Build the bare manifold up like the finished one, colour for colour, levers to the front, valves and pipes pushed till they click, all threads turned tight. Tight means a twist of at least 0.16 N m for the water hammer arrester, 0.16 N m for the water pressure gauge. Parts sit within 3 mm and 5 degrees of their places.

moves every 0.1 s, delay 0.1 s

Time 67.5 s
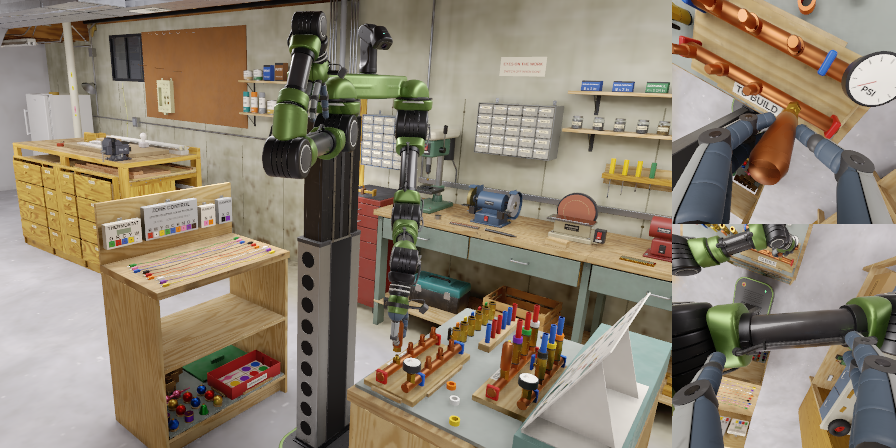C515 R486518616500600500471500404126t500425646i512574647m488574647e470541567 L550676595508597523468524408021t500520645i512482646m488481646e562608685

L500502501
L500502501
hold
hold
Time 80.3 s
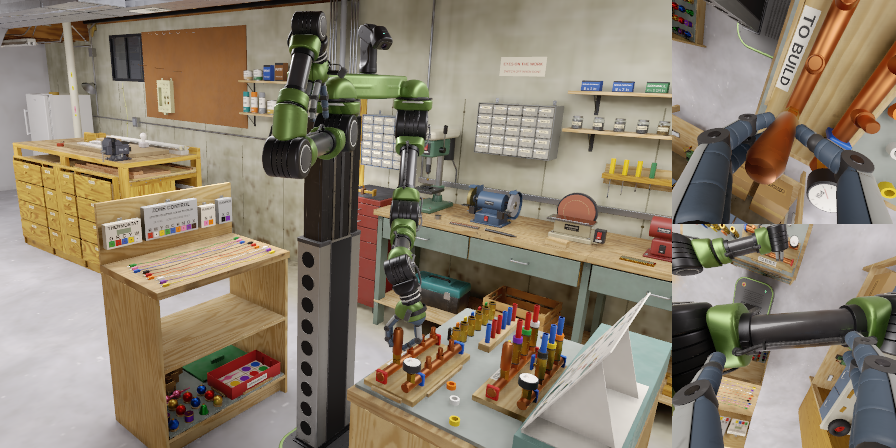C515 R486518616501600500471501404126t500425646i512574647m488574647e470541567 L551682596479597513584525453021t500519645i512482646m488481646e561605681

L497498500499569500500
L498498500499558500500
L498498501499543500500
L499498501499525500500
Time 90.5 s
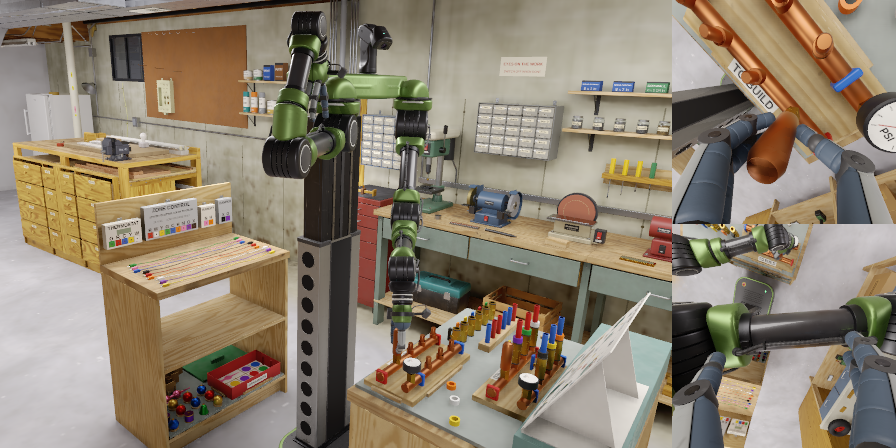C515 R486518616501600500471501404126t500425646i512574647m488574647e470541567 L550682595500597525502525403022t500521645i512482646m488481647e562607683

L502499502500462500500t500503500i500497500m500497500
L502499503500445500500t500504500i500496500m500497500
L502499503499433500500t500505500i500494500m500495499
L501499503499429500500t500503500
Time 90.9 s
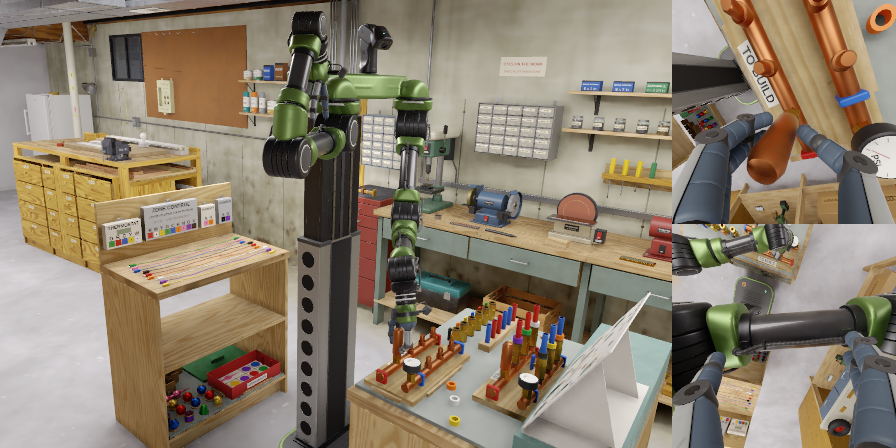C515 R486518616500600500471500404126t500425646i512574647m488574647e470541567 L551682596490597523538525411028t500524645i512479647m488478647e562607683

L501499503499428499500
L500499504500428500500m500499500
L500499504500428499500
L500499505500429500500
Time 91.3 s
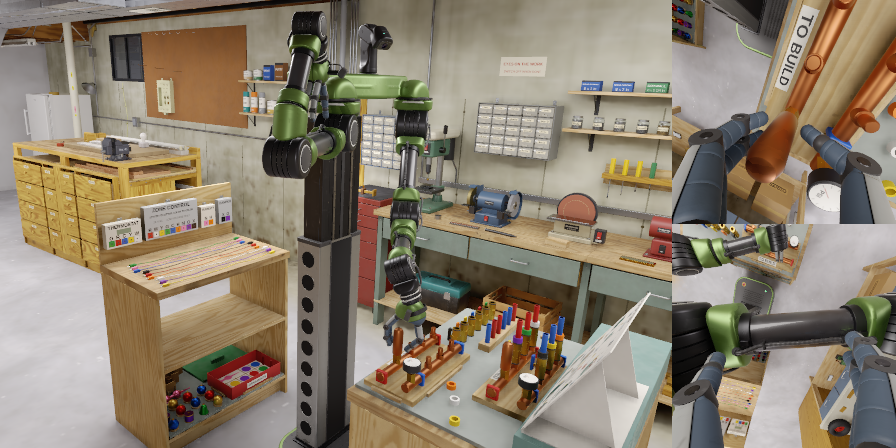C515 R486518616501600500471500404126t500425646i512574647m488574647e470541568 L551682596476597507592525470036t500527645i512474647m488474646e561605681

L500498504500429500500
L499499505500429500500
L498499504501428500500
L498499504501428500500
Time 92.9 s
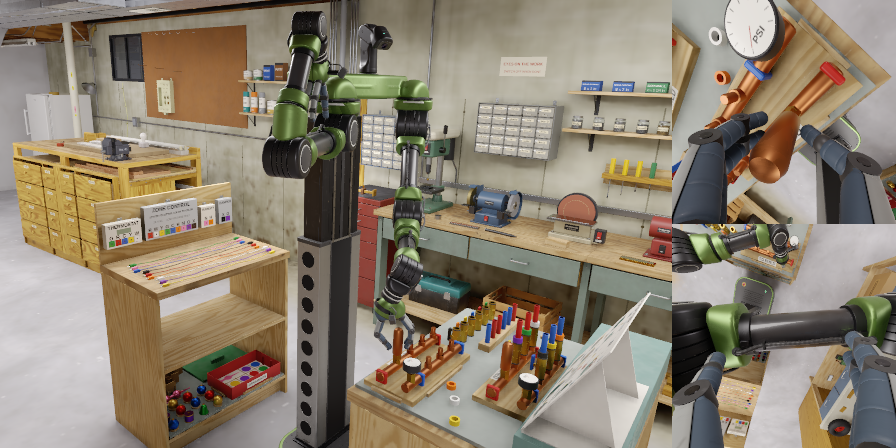C515 R486518616501600500471500404126t500425646i512574647m488574647e470541568 L549682596525597501403525499036t500527645i512474647m488474647e563604680

L501499500499429500500
L501499500499431500500
L501499500499441500500
L501499500499456500500
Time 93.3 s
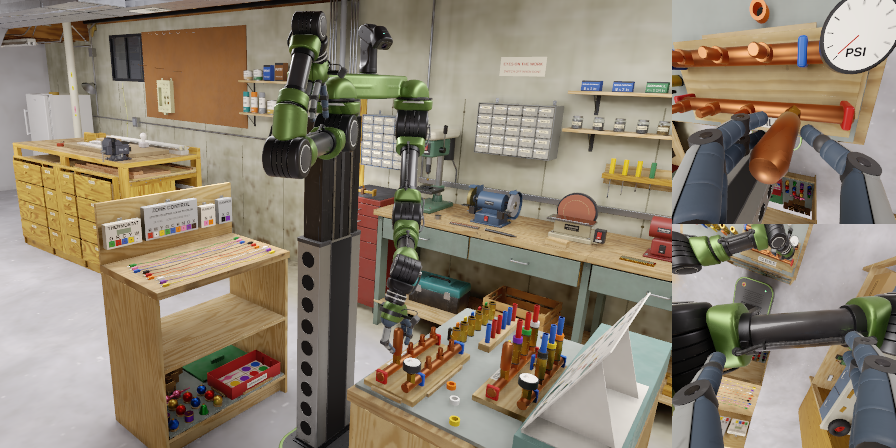C515 R486518616501600500471500404126t500425646i512574647m488574647e470541568 L550682596516597519437525426036t500527645i512474647m488474647e563607683

L500499501499474500500
hold
hold
L500499502500500500500
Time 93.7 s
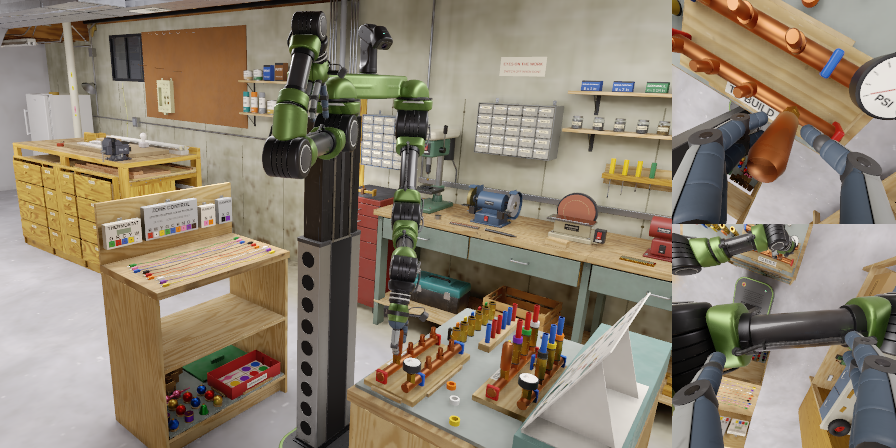C515 R486518616501600500471500404126t500425646i512574647m488574647e470541568 L550682595507597523472524407036t500527645i512474647m488474647e562607683

hold
Lt500496500i500504500m500504500
L500500502i500505500m500505500
Lt500496500i500505500m500505500
L500500502500501500500t500496500i500505500m500505500
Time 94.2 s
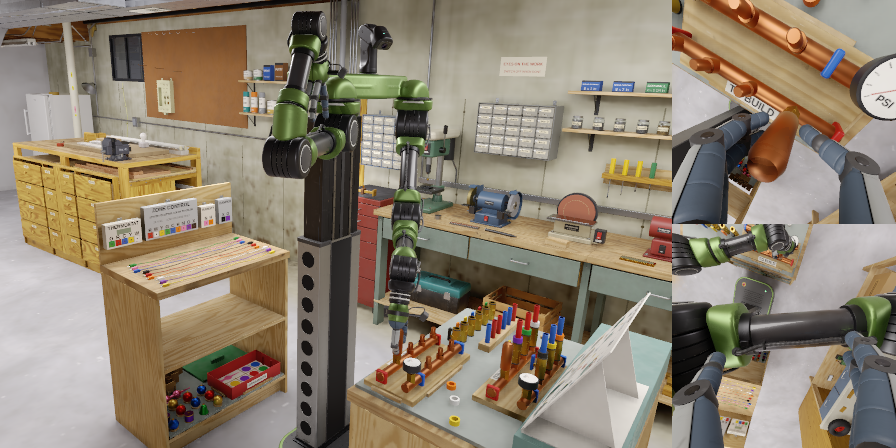C515 R486518616501600500471500404126t500425646i512574647m488574647e470541568 L550682595507597523472524407031t500524645i512477647m488476647e562607683

Lt500496500i500505500m500505500
L500499502500501500500t500499500i500505500m500505500
L500499502500503500500i500501500m500501500
L499499502500513500500t500492497i500506498m500506498
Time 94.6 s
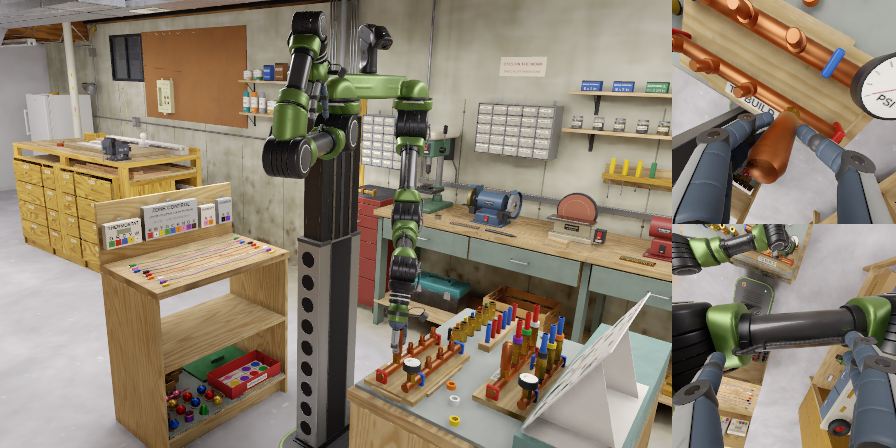C515 R486518616501600500471500404126t500425646i512574647m488574647e470541568 L550682595508597523471525408025t500522646i512481647m488480647e562607683

L499499502500527500500t500483493i500512495m500512495
L498499503500545500500t500478491i500516494m500516494
L498498503500558500500
L498498504500567500500
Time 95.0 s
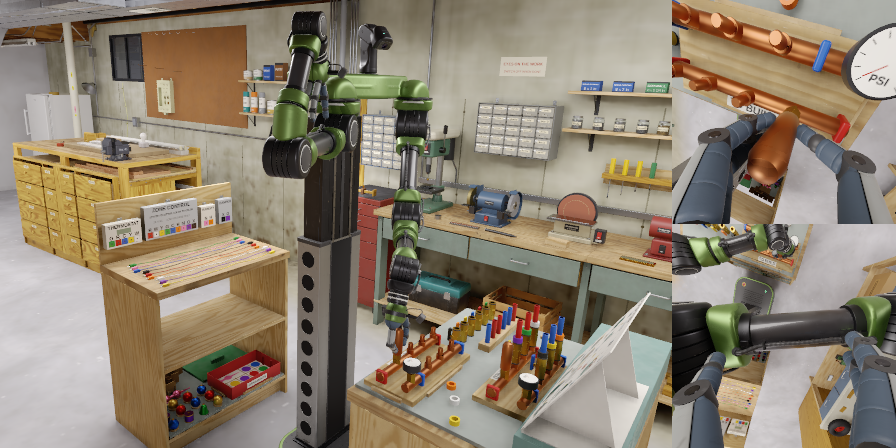C515 R486518616501600500471501404126t500425646i512574647m488574647e470541568 L550683596514597521447525419021t500521644i512482646m488482646e562607683

L498498505500570501500
L499498505500571501500
L499498506500571501500
L500498506501571500500
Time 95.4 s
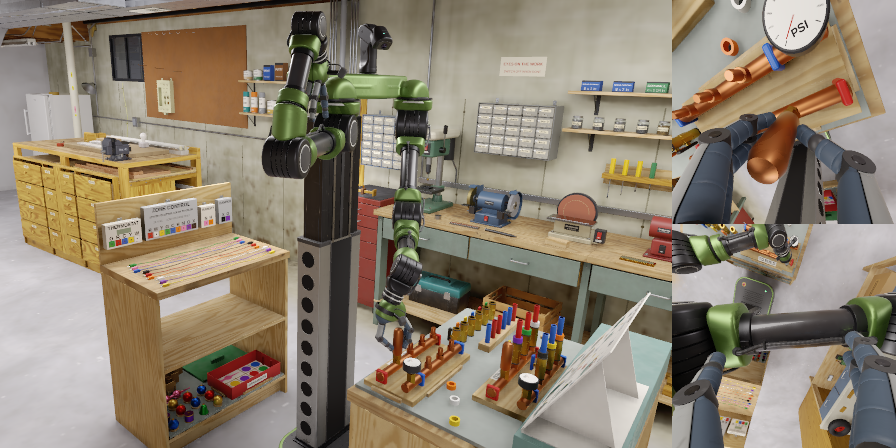C515 R486518616501600500471501404126t500425646i512574647m488574647e470541568 L549683596524597504405525483021t500521644i512483646m488482646e563606681

L501498506501571500500
L502498506501571500500
L503498505501571500500
L503498505500571499500
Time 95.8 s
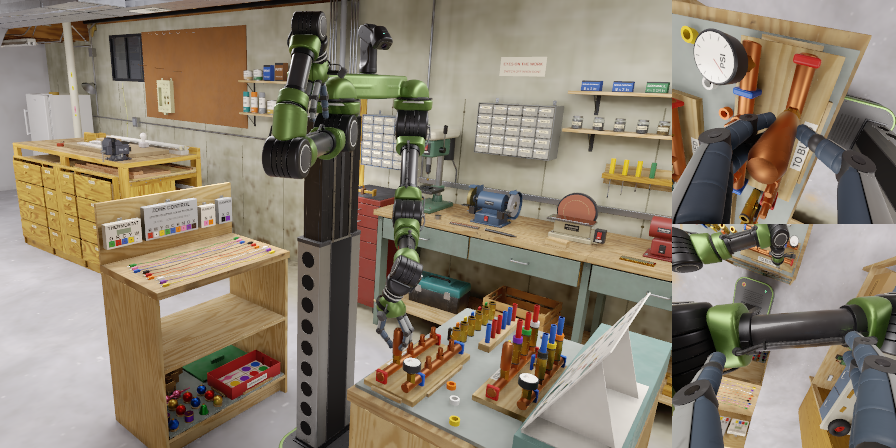C515 R486518616501600500471501404126t500425646i512574647m488574647e470541567 L549683596519597484424525561021t500520644i512483646m488482646e563603679

L504498504500570499500
L504498503500570499500
L504498503501570499500
L504498502500571499500
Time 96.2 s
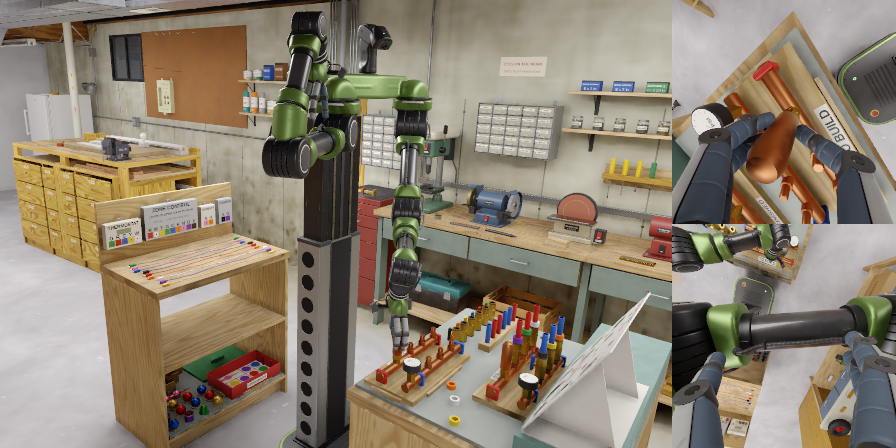C515 R486518616501600500471501404126t500425646i512574647m488574647e470541567 L550683597500597475496525597021t500520644i512482646m488482646e562602677

L504498501500571499500
L504498500500571499500
L503498499500571499500
L503498499499571499500
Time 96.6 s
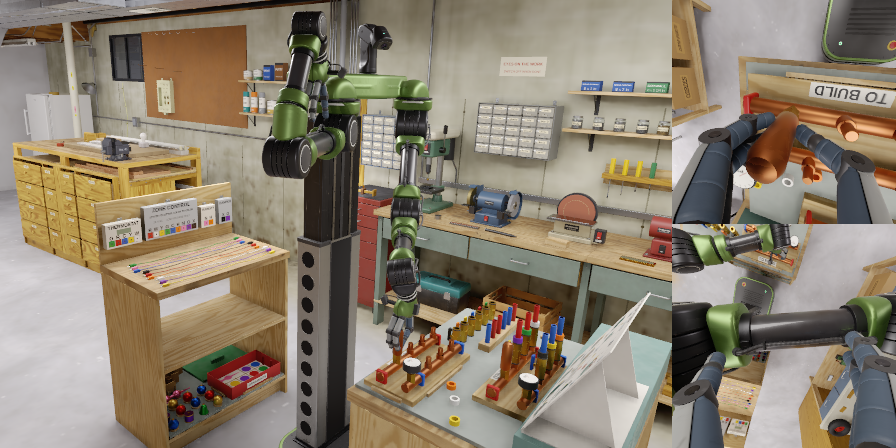C515 R486518616501600500471501404126t500425646i512574647m488574647e470541567 L550683597481597483570525567021t500520644i512482647m488481646e561602678

L502498498499571500500
L501498498499570500500t500482493i500516494m500516494
L500498498499570500500
L499498499499571500500
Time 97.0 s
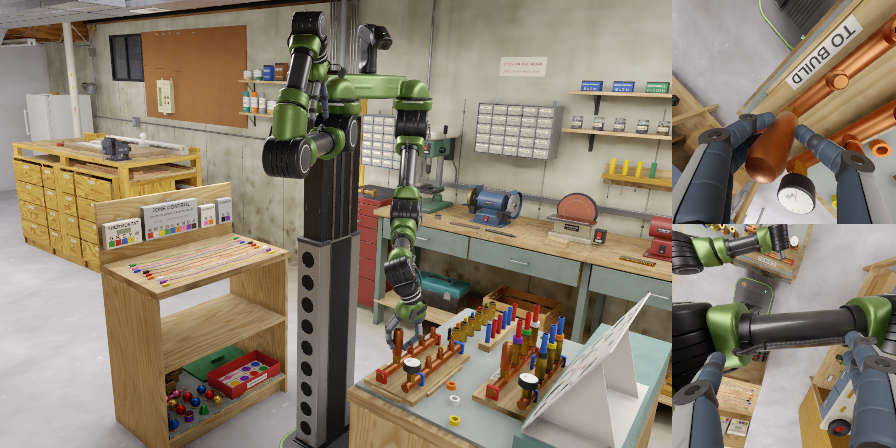C515 R486518616501600500471501404126t500425646i512574647m488574647e470541567 L551683596475597503596525492021t500519644i512482647m488481647e561604680

L499498499499571500500
L498498499499571500500
L498498500498569500500
L498498500498558501500
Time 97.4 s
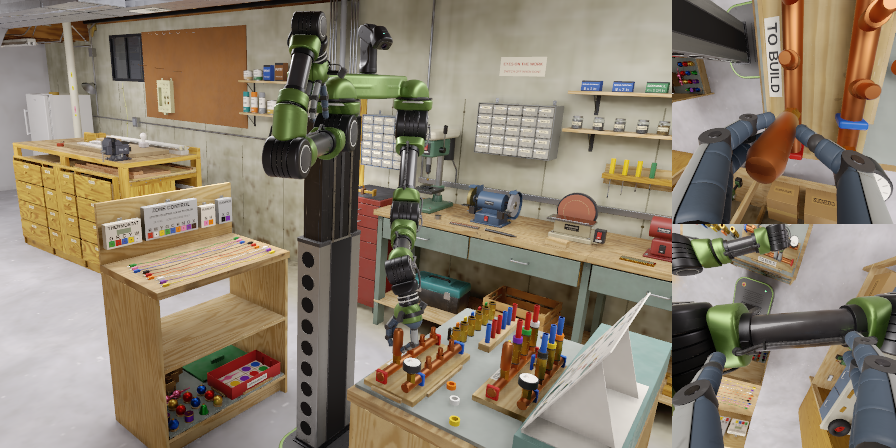C515 R486518616501600500471501404126t500425646i512574647m488574647e470541567 L550683596486597521557525422021t500520644i512482647m488481647e561606682

L498498501499544501500
L499498501499525501500
hold
hold
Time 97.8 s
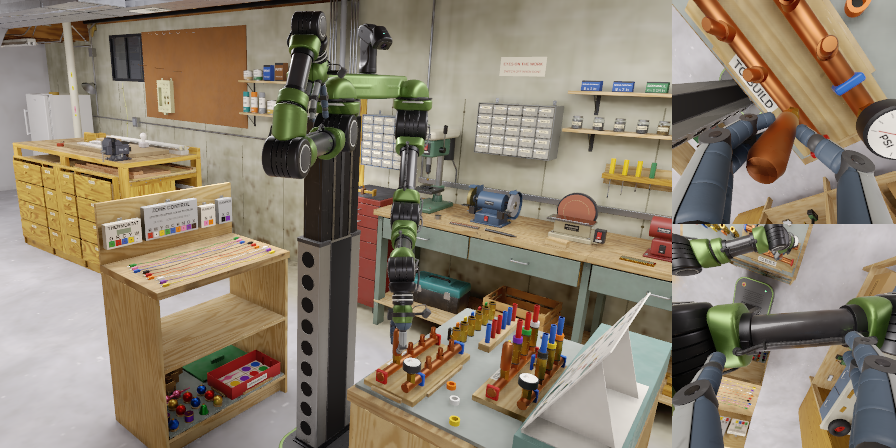C515 R486518616501600500471500404126t500425646i512574647m488574647e470541567 L550683595500597525505525403021t500520644i512482647m488481646e562607683

hold
L500498501500500501500
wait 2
L500497501t500486495i500512495m500513495
L500497501500498500500t500495499i500504499m500504499
L501497501500491500500t500501500i500499500m500499500
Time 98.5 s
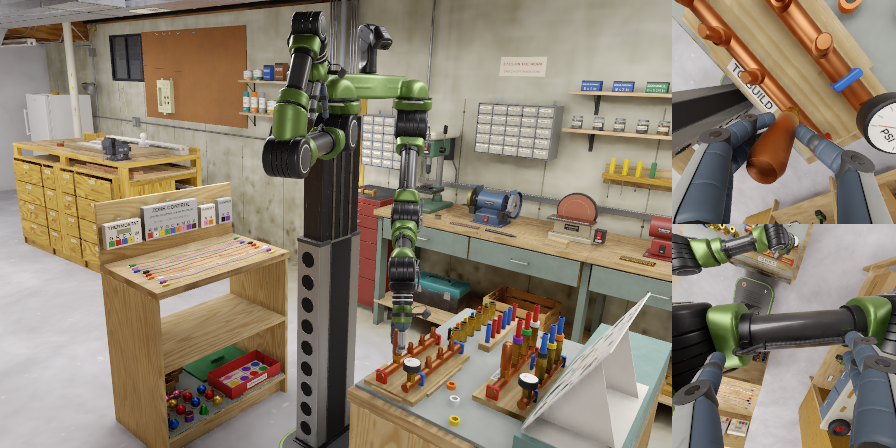C515 R486518616501600500471501404126t500425646i512574647m488574647e470541567 L550683595500597525502525403021t500520644i512482647m488481647e562607683

L501498502500481501500t500502500i500498500m500498500
L502499502500462501500t500503500i500497500m500497500
L502499503500445501500t500504500i500496500m500497500
L501499503500433500500t500506500i500493500m500495499
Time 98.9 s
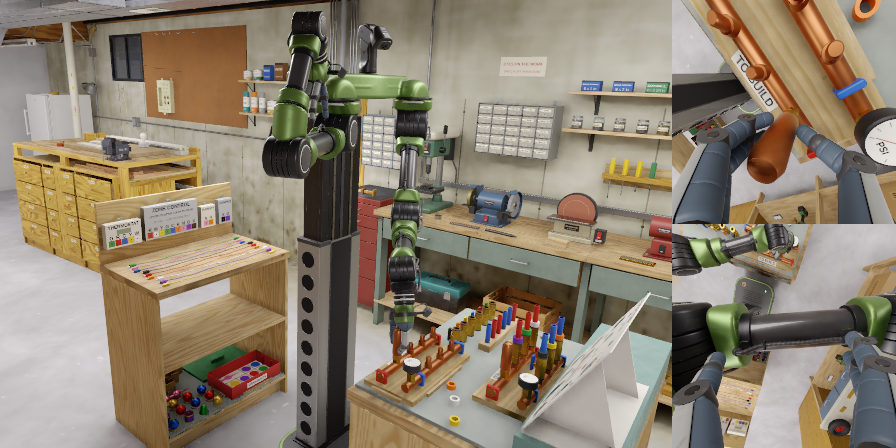C515 R486518616501600500471500404126t500425646i512574647m488574647e470541567 L551683596495597524521525405026t500523645i512480647m488478647e562607683

L501499503499429499500t500503500m500497499
L501499503500428499500i500497500m500498500
L501499504500428499500
L500499505500428500500
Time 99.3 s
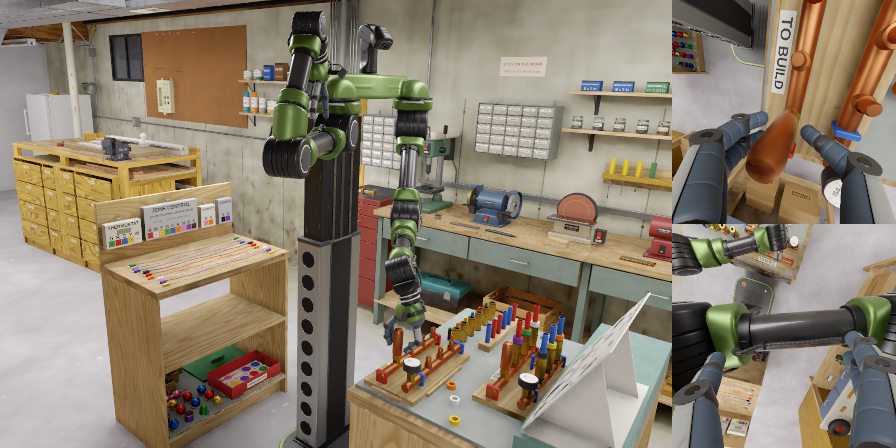C515 R486518616500600500471500404126t500425646i512574647m488574647e470541568 L551683596478597513584525451036t500527645i512474647m488474646e561606682

L500499505500428499500
L499499504500429499500
L499498504500429500500
L498499504500429500500
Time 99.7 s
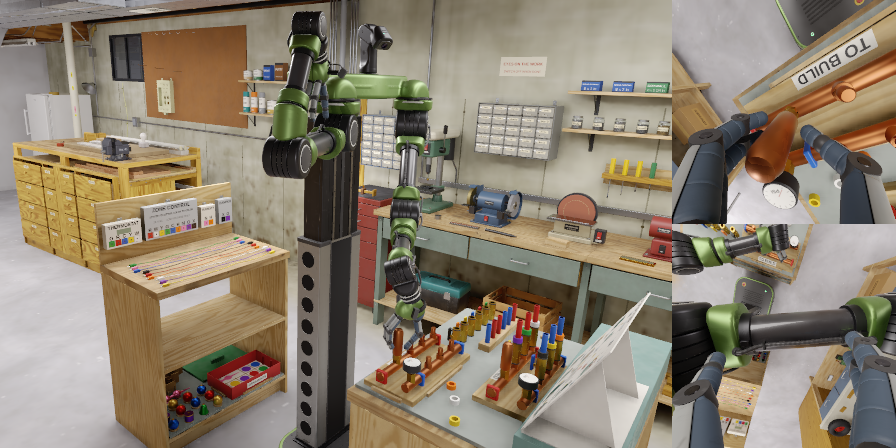C515 R486518616501600500471501404126t500425646i512574647m488574647e470541567 L551683597477597492591525532036t500527645i512474647m488474647e561603679

L498498504500428500500
L497499503501428500500
L497499503501428500500
L497499502500428500500
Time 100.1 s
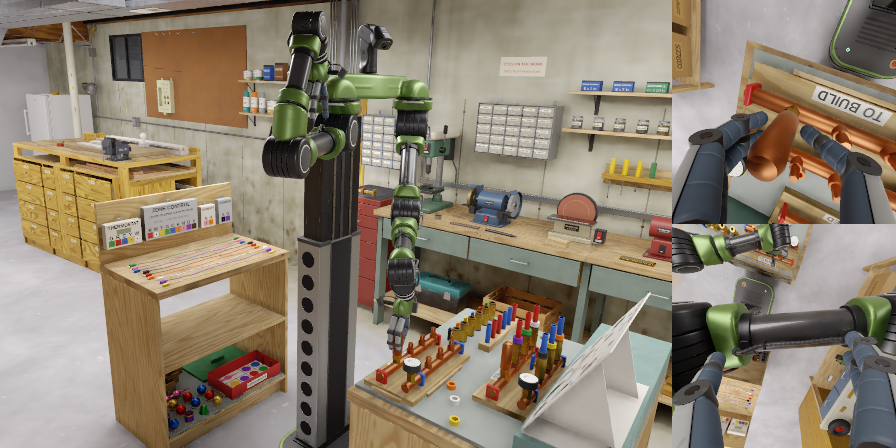C515 R486518616501600500471500404126t500425646i512574647m488574647e470541568 L550683597491597477535525590036t500527645i512474647m488474647e561602677

L498499502500428500500
L498499501500429500500
L498499500500429501500
L498499500500428501500
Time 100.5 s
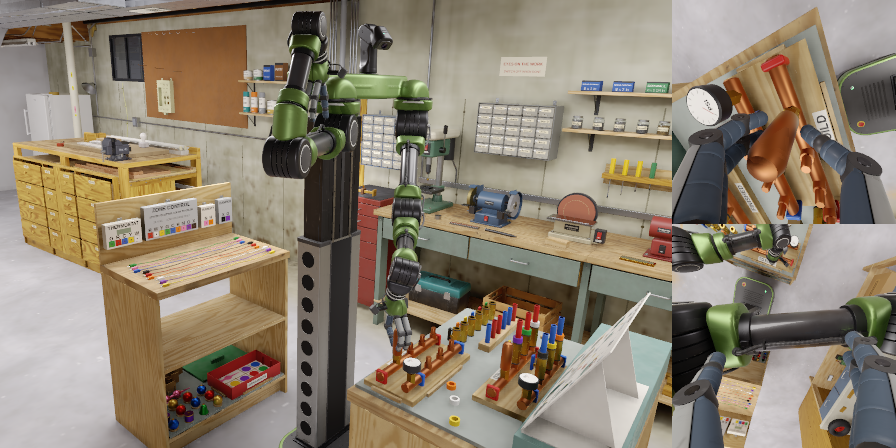C515 R486518616501600500471501404126t500425646i512574647m488574647e470541568 L549683597512597478454525585036t500527645i512474647m488474647e562602677

L499499500500428501500
L499499499500428500500
L500499499500428500500
L500499499499428500500
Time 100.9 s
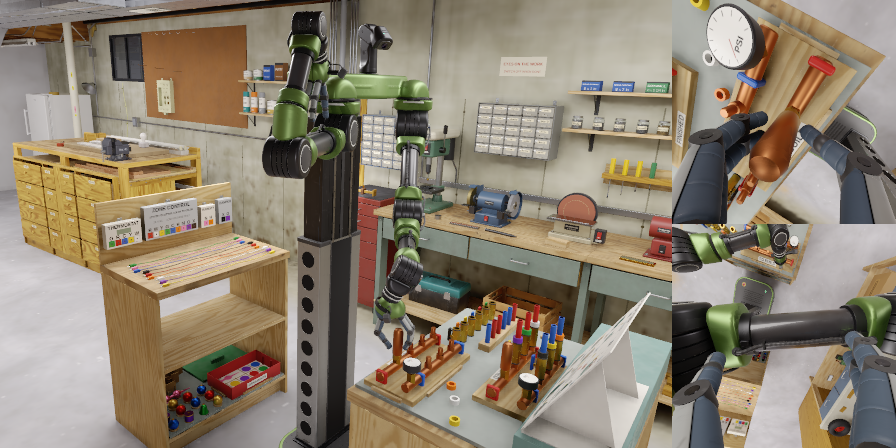C515 R486518616501600500471500404126t500425646i512574647m488574647e470541568 L549683596524597495405525520036t500527645i512474647m488474647e563604679

L500499499499429500500
L501499499499429500500
L501499500499431500500
L501499500499441500500
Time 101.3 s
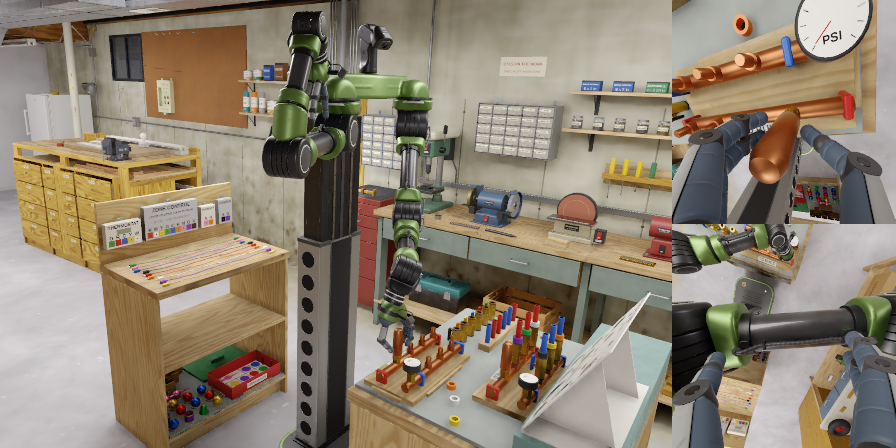C515 R486518616501600500471500404126t500425646i512574647m488574647e470541568 L550683596520597516423525441036t500527645i512474647m488474647e563606682

L500499500499456500500
L500499501499474500500
hold
L500499502
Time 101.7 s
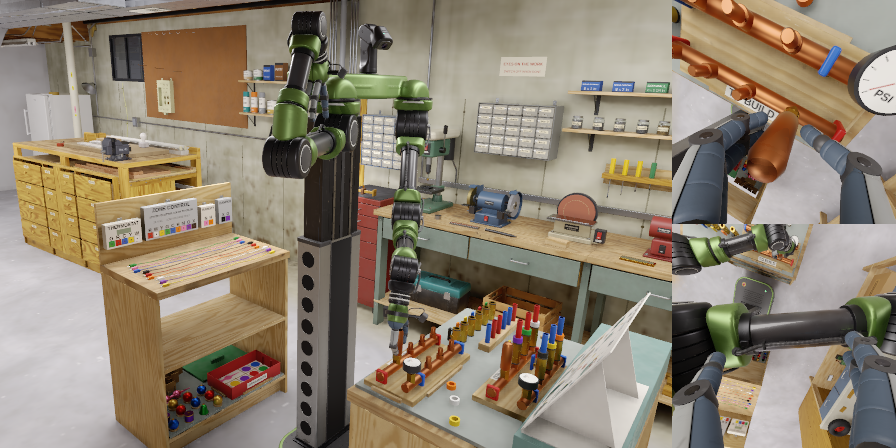C515 R486518616501600500471500404126t500425646i512574647m488574647e470541568 L550682595508597523469524408035t500527645i512474647m488474647e562607683

hold
hold
L500500502t500496501i500506500m500506500
L500500502500501500500
hold
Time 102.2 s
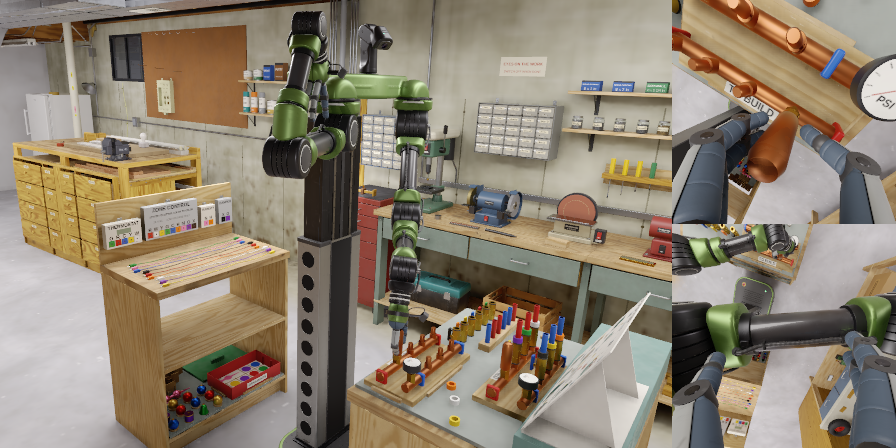C515 R486518616501600500471500404126t500425646i512574647m488574647e470541568 L550683595507597523472524407032t500525645i512476647m488476647e562607683

Lt500495500i500506500m500506500
L500499502500501500500t500494500i500506500m500506500
L500499502500503500500t500499500m500501500
L499499502500511500500t500486495i500510496m500511496
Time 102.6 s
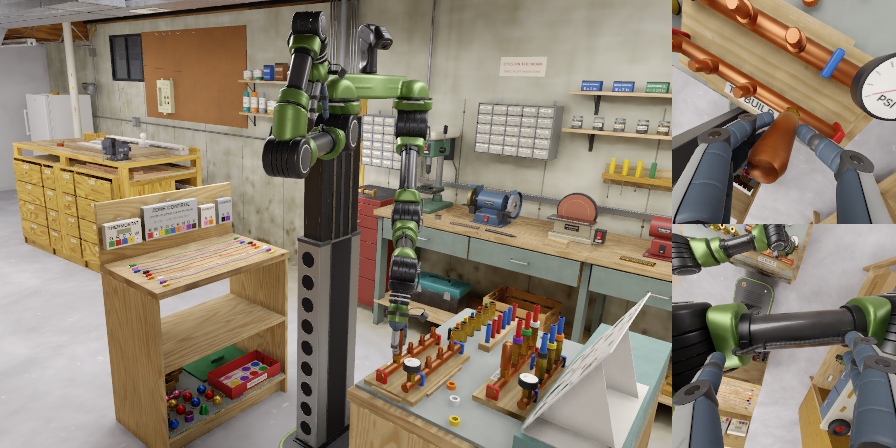C515 R486518616501600500471500404126t500425646i512574647m488574647e470541568 L550683595508597523471524408024t500522646i512481647m488480648e562607683

L499499502500523500500t500473487i500520491m500521491
L498499502500538500500t500464479i500527486m500529486
L498498503500550500500
L498498504500557500500i500527487
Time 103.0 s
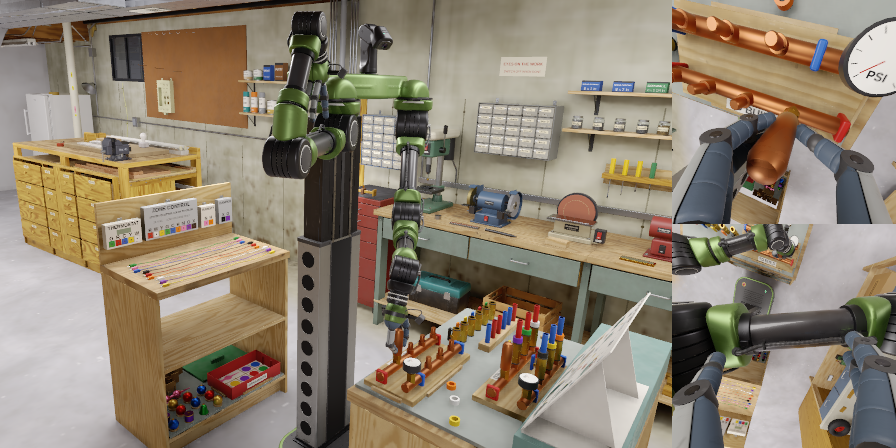C515 R486518616501600500471501404126t500425646i512574647m488574647e470541568 L550683595514597520444525421020t500519645i512483646m488482647e562607683

L498497505500560500500m500529487
L499497505501561500500
L499497505501561500500
L500497505501561501500
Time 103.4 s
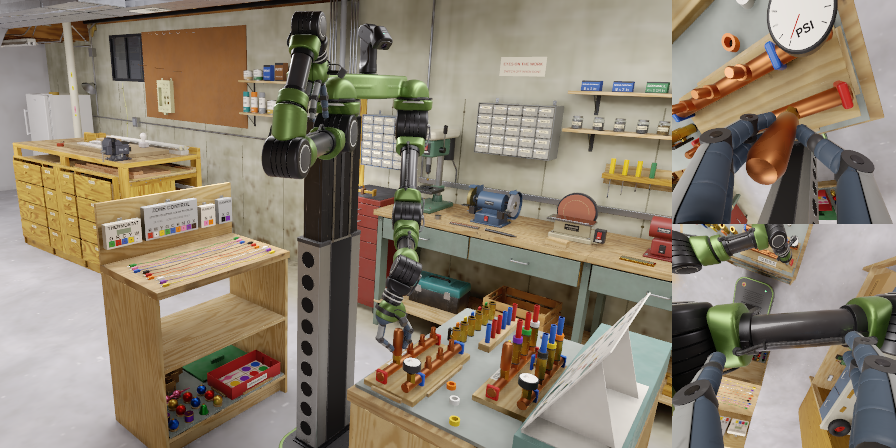C515 R486518616501600500471501404126t500425646i512574647m488574647e470541568 L549683596524597505406525477020t500519645i512483646m488482647e563606682

L500497506500560501500
L500497505500550500500
L501497505501538500500
L501497504501523500500
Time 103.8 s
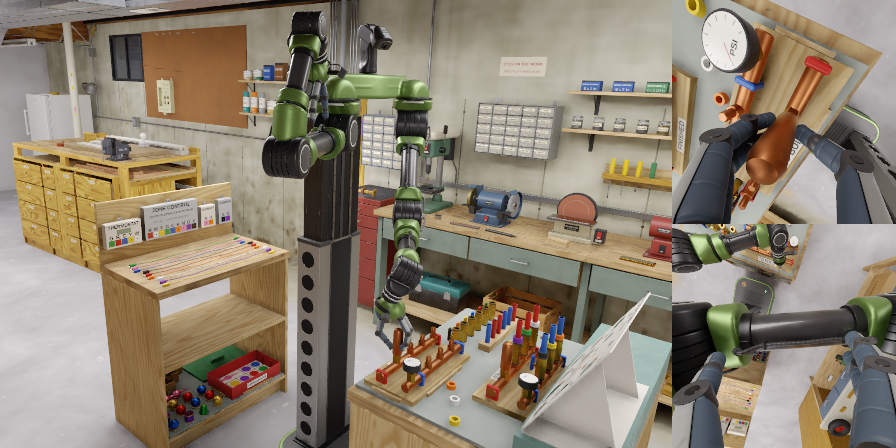C515 R486518616501600500471501404126t500425646i512574647m488574647e470541567 L549683596522597489411524539020t500519645i512483646m488482647e563604680

L501497503
Lt500467482i500529486
hold
hold
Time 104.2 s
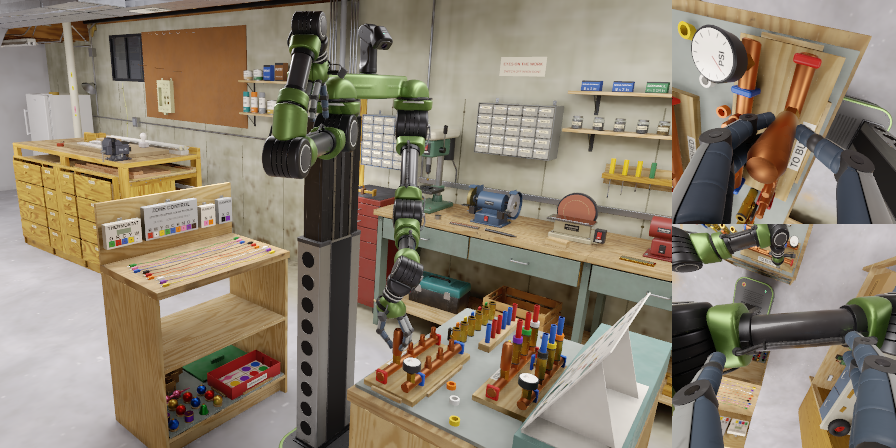C515 R486518616501600500471500404126t500425646i512574647m488574647e470541568 L549683597520597487417524551019t500519644i512482647m488483646e563604679

L500498502500510499500
L501498503500517499500
L501498503500522499500
L501498502500522499500
L500498501500516499500i500531484m500525487
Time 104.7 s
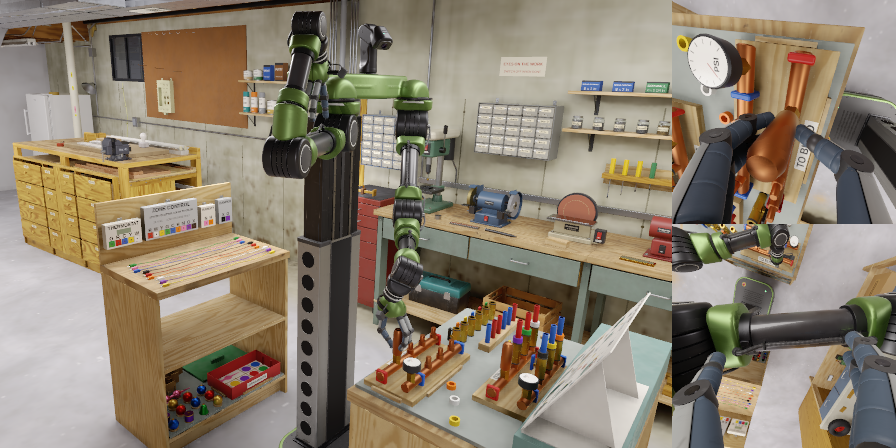C515 R486518616501600500471500404126t500425646i512574647m488574647e470541568 L549683597518597485425524561019t500519644i512481647m488484646e563603679

hold
hold
hold
Lt500468483i500533483m500523489
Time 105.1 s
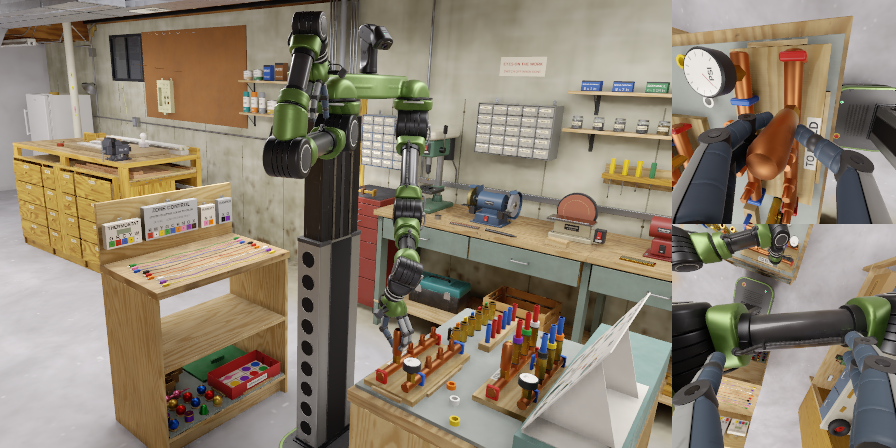C515 R486518616500600500471500404126t500425646i512574647m488574647e470541568 L550683597516597483432524570018t500518644i512480647m488485646e563603678

Lt500475488i500526488m500518492
L499497500t500491497i500509497m500506498
Lt500501500i500499500m500499500
Lt500502500i500498500m500498500
L498496499499500500500t500503500i500497500m500497500
L498490499499488500500t500503500i500496500m500496500
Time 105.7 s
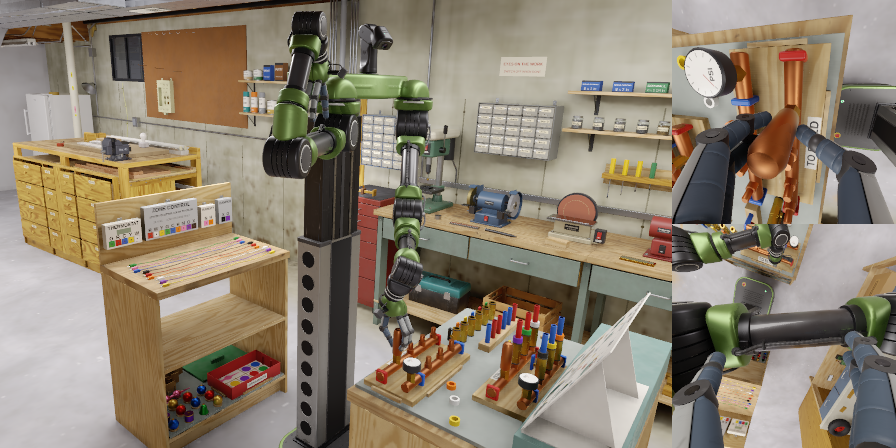C515 R486518616500600500471500404126t500425646i512574647m488574647e470541568 L550683597517597483433524571024t500521644i512478648m488483646e563603678

L498481499499473500500t500506500i500495499m500491499
L498471500500456499500t500507501m500491500
L499464500500445500500t500506501i500498499m500493500
L499460500500439500500t500501501m500498501
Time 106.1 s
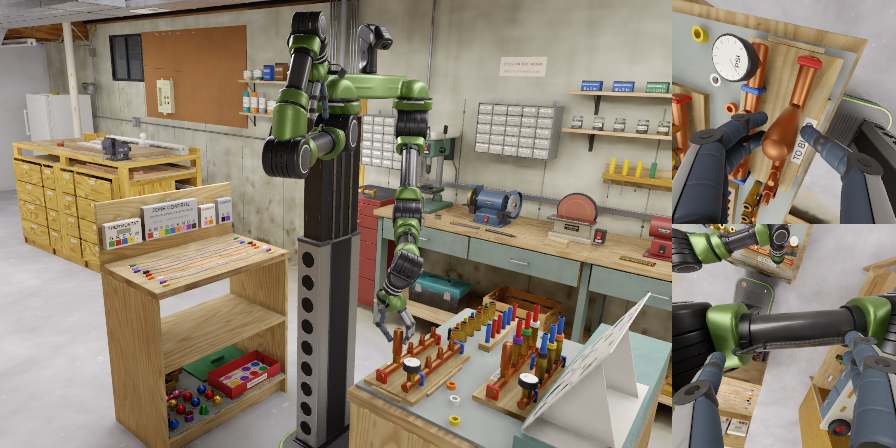C515 R486518616501600500471501404126t500425646i512574647m488574647e470541568 L549676596522597489413525543037t500528645i512474647m488475646e563604680

L500459501500440501500t500498500
L505464507500455501500i500501500m500501500
L513472515499473502500
L525487528499485502500
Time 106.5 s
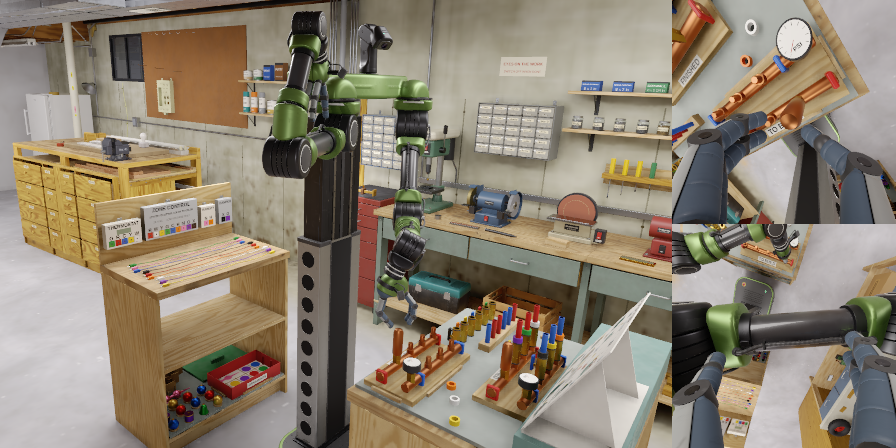C515 R486518616501600500471500404126t500425646i512574647m488574647e470541567 L550662597523597504404524483036t500527645i512474647m488474647e563607683

L536498539498489502500
L542507546498489502500
L545510549498489503500
L545511549498488503500
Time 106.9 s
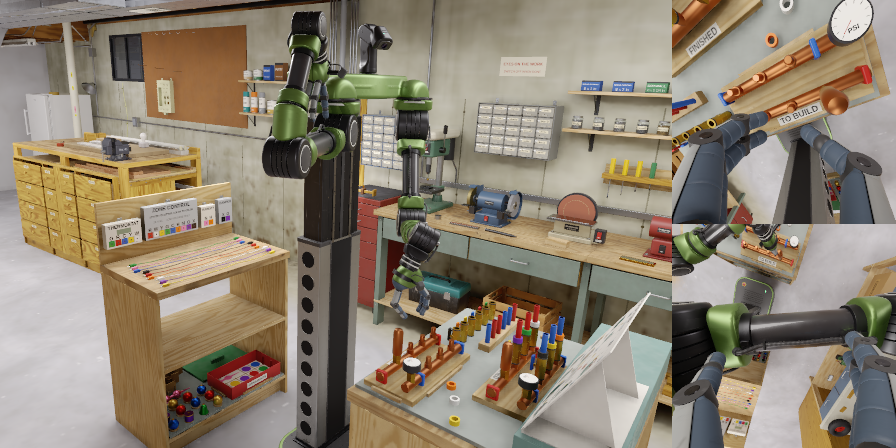C515 R486518616501600500471501404126t500425646i512574647m488574647e470541568 L563662609520598505407520468036t500527645i512474647m488474647e569616696

L545511548498488503500
L544511548498488502500
L544510548498488502500
L544510548498488502500
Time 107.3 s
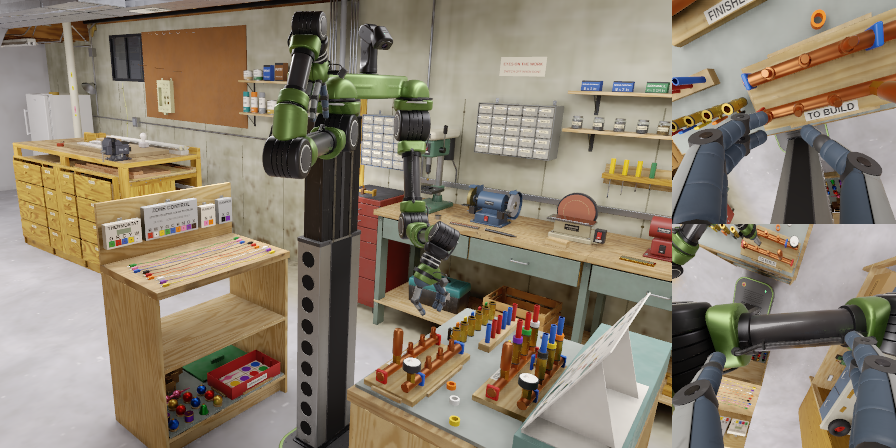C515 R486518616501600500471501404126t500425646i512574647m488574647e470541568 L579666625515599505412516455036t500527645i512474647m488474647e574623713

L544510548498488503500
L544511548499488503500
L544511548499488503500
L544511548498488502500
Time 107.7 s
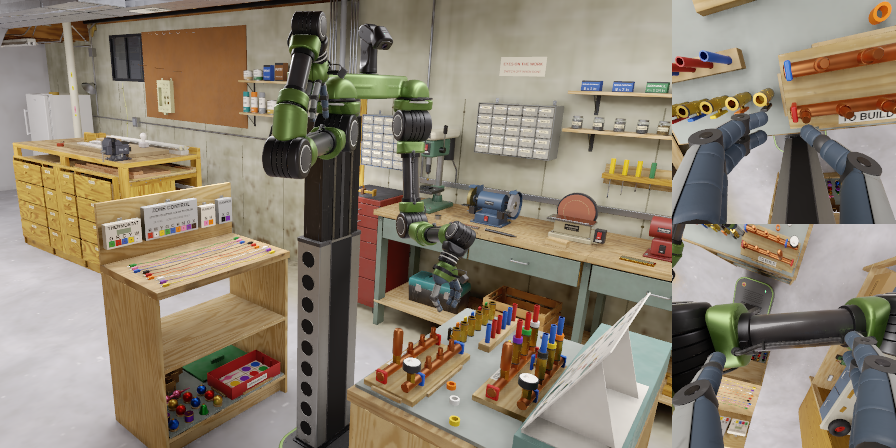C515 R486518616501600500471501404126t500425646i512574647m488574647e470541568 L595670641510599504419511442036t500527645i512474647m488474647e575627728

L544511548498488502500
L544510548498488502500
L544510548498488502500
L544510548498488502500
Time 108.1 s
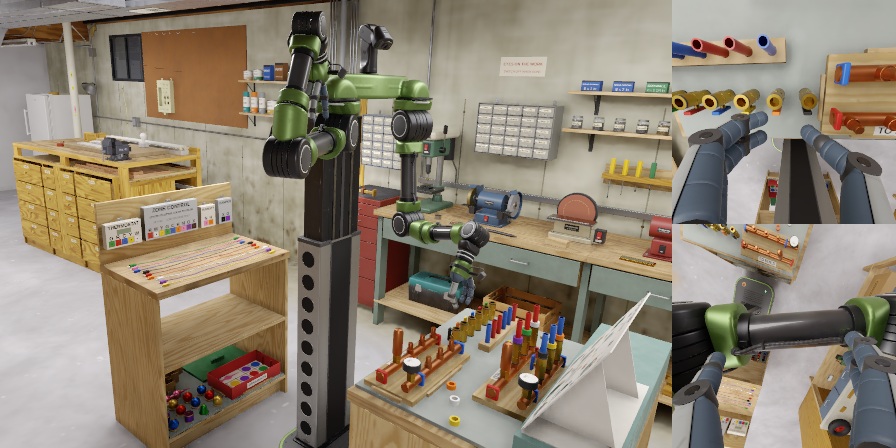C515 R486518616501600500471501404126t500425646i512574647m488574647e470541568 L611673656506600503428506431036t500527645i512474647m488474647e573628738

L543512548498488502500
L543516547499488503500
L540521543499489503500
L530527532499490502500
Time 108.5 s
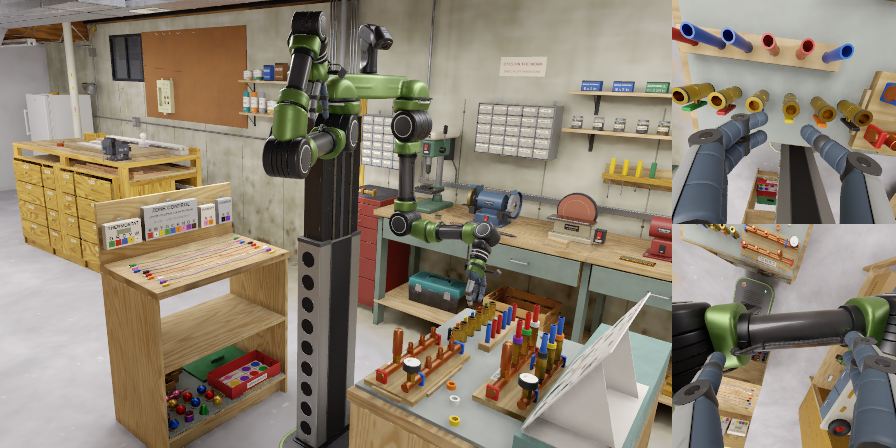C515 R486518616501600500471501404126t500425646i512574647m488574647e470541568 L627678672502600501439502421036t500527645i512474647m488474647e571628741

L518530520499493501500
L507524510
L502514504500498500500
hold
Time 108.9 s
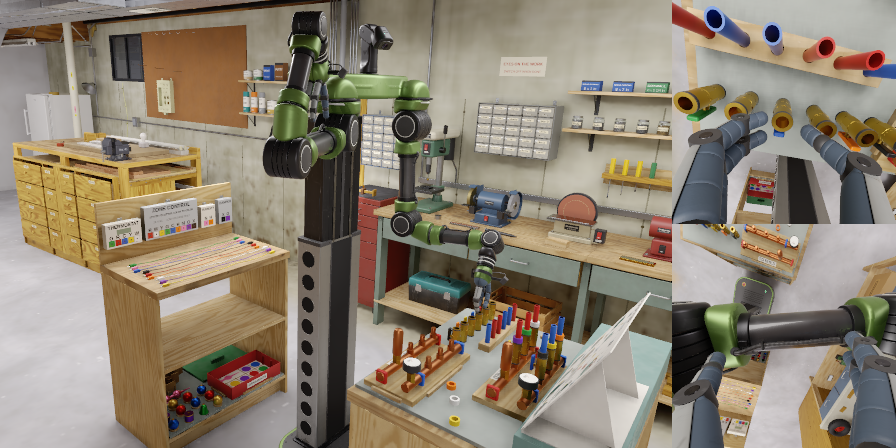C515 R486518616500600500471500404126t500425646i512574647m488574647e470541568 L634687678500600500446500416036t500527645i512474647m488474647e571628741

hold
hold
hold
hold
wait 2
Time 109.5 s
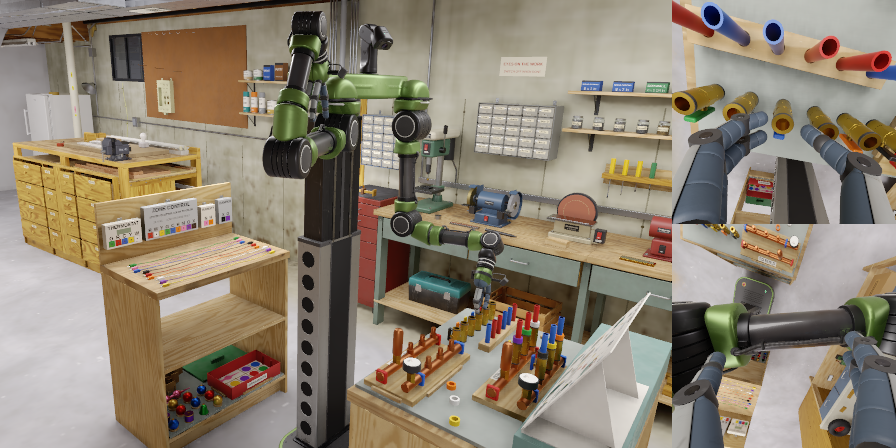C515 R486518616500600500471500404126t500425646i512574647m488574647e470541568 L634688678500600500446500416036t500527645i512474647m488474647e571628741

hold
L499510500t500492500i500509500m500508500
L499518500t500497499i500503499m500503499
L500518500t500486496i500512497m500512497
L500509501499500499500t500496500i500505500m500505500
Lt500498501i500503501m500503501
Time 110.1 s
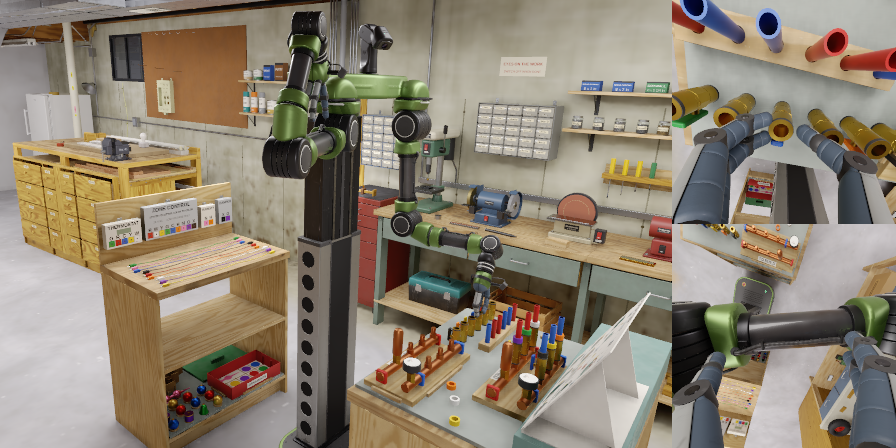C515 R486518616501600500471500404126t500425646i512574647m488574647e470541568 L633693678500600501446500416025t500521644i512480646m488479646e572628741

Lt500498500i500502500m500502500
Lt500483493i500512495m500513495
L500498501t500471484i500522489m500523489
L500486501t500470482i500523488m500525488
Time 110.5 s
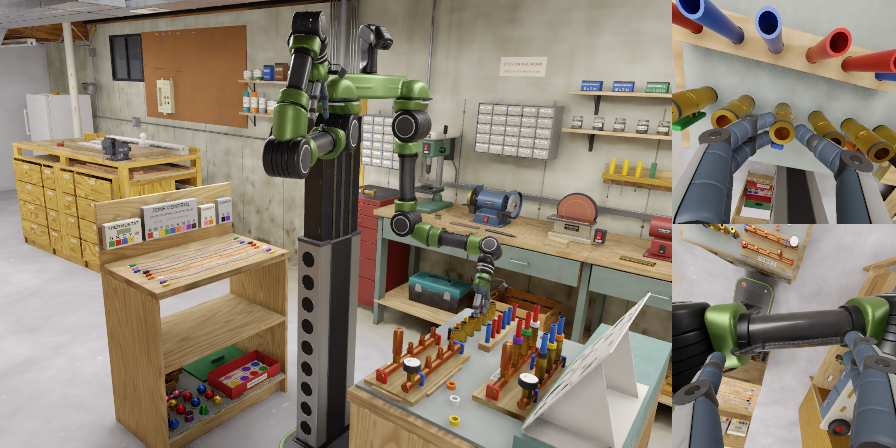C515 R486518616501600500471500404126t500425646i512574647m488574647e470541568 L634693678501600500446500416018t500518644i512483646m488482646e571628741

L500471501t500470483i500525489m500527488
L497454497500500500500t500472484i500525489
L493445492
L486446480501500500500m500527487
